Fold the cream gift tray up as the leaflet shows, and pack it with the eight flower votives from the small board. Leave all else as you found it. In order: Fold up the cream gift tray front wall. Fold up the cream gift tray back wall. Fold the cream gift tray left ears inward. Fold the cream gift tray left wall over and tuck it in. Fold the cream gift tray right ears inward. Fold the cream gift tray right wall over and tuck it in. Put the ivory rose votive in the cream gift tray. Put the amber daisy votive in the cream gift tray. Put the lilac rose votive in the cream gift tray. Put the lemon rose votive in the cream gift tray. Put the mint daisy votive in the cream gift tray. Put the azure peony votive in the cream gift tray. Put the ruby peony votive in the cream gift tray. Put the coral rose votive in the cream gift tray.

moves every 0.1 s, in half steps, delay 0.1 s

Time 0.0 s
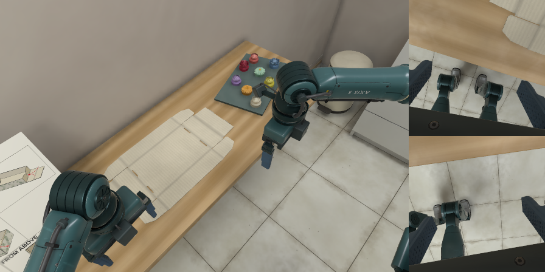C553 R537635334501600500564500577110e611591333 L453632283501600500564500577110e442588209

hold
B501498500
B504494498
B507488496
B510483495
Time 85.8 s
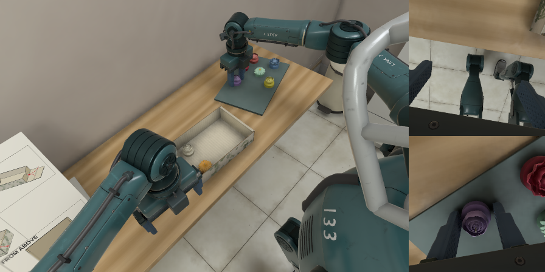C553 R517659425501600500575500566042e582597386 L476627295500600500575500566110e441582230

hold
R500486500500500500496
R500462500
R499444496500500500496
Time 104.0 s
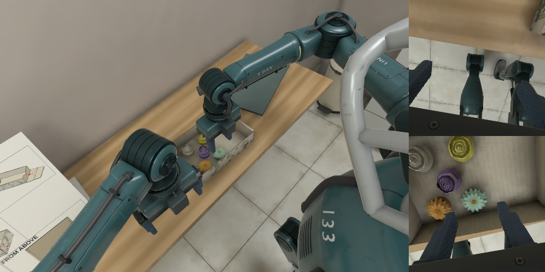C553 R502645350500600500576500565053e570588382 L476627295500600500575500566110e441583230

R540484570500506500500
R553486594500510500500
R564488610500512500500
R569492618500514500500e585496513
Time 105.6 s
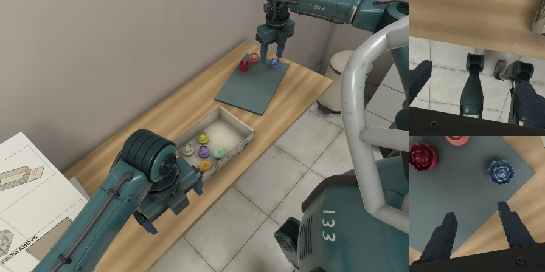C553 R551643437500600500592500539053e608590388 L476627295500600500575500566110e441583230

R532508553501506499500
R509502517
hold
hold
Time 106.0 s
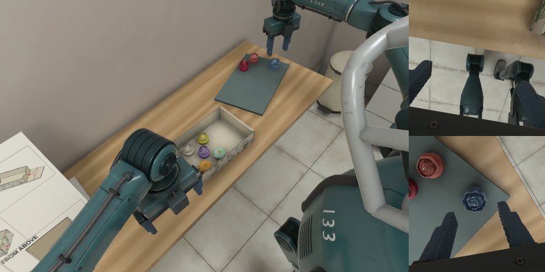C553 R555644444501600500593499536053e605590388 L476627295500600500575500566110e441583230

R497520500
R497542500
R499562501
R499570501500500500496
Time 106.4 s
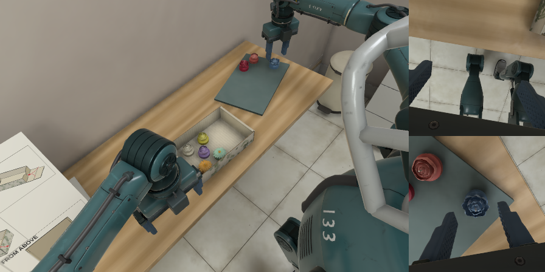C553 R554652444501600500593499536053e605593388 L476627295500600500575500566110e441583230

R500550500
R500522500
R500504500500500500496
hold
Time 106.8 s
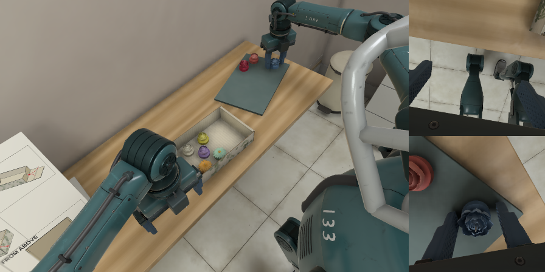C553 R554659444501600500593499536045e604596388 L476627295500600500575500566110e441583230

R500500500500500500496
hold
R500500500500500500496
hold
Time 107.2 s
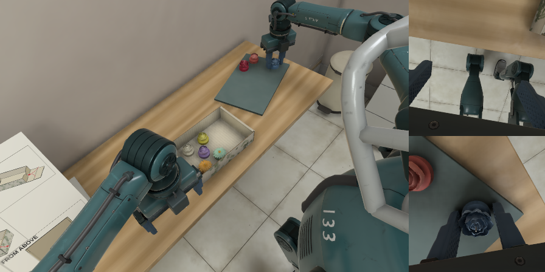C553 R554659444501600500593499536038e604596388 L476627295500600500575500566110e441583230

R500500500500500500496
hold
R500500500500500500496
R500496500
R500474500
R499452499
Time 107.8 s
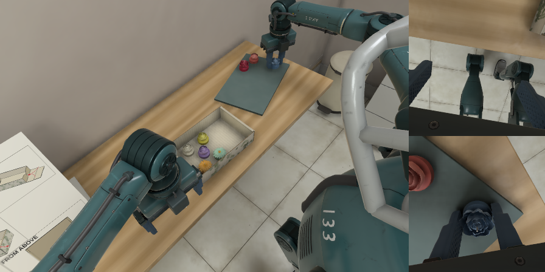C553 R554657444501600500593499536037e604595388 L476627295500600499575500566110e441583230

R497440494
R493442487
R480456472500498500500
R467472454500496500500
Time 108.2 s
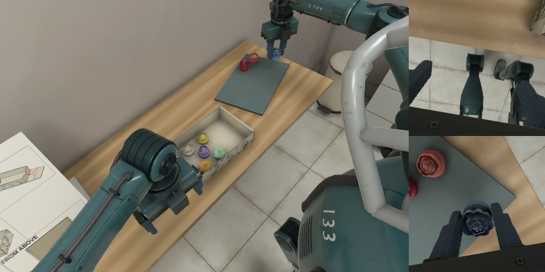C553 R552645441501600500593499537037e606591388 L476627295500600499575500566110e441583230

R454482430500492500500
R440486410499488501500
R429490395497486500500e496486499
R424492386499486499500e479488502
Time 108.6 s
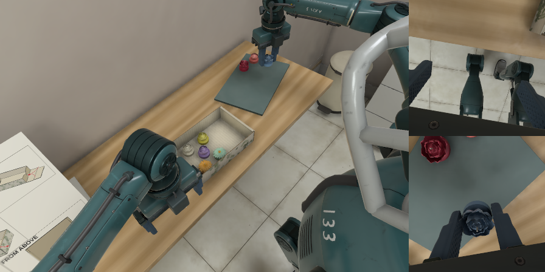C553 R540642422500600500590499544037e607589388 L476627295500600499575500566110e441583230

R424494386500486500500e466494503
R425498391499486501500e462494502
R431498399499488501500e451496502
R437502405499488499500e450496499
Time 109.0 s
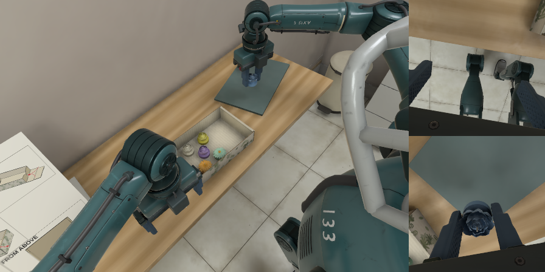C553 R524641398501600501585499553037e599587388 L476627295500600499575500566110e441583230

R437504407499488499500
R437506407499490501500
R435506406499490501500
R437510407499488501500
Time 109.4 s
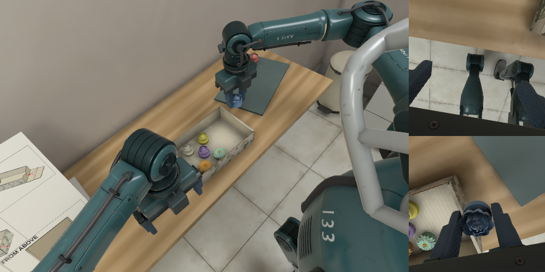C553 R510642377501600500580499560037e585587387 L476627295500600499575500566110e441583230

R437514407500488500500
R442514413500490500500
R465508447500494500500
R488502483
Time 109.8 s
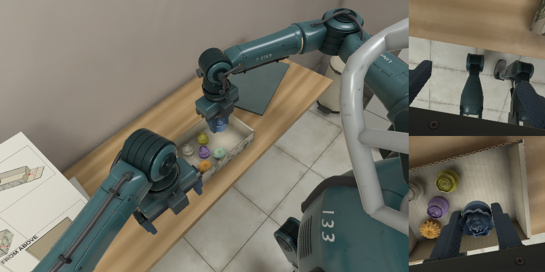C553 R499645360501600501576499566037e571588383 L476627295500600500575500566110e441583230

hold
R501500501
R501506501
R500532500
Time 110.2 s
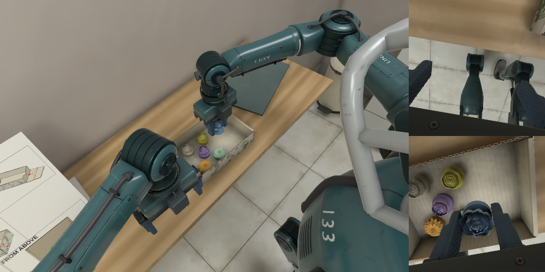C553 R499645360501600500576499566037e571588383 L476627295500600500575500566110e441583230

R500558500
R500564500
R499554501
R500540500
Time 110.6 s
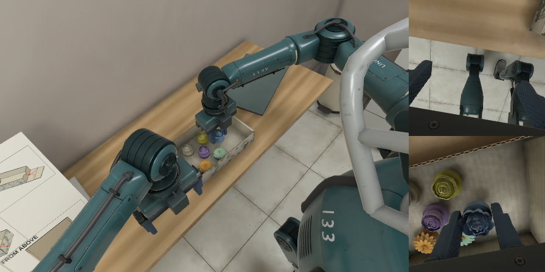C553 R499658360501600500576499566037e570594383 L476627295500600499575500566110e441583230

R501528501500500500510
R500514500500500500509
hold
R500500500
